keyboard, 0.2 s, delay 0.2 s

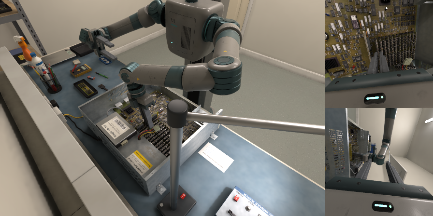R -251 412 788, 69 0 -72, 0 -100 0, 55. L -81 640 526, 20 96 -21, 67 -29 -69, 7. Camera 677, -2 71 70, 100 3 0

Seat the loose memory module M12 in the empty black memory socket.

R> s1 L> a2 r6 w2
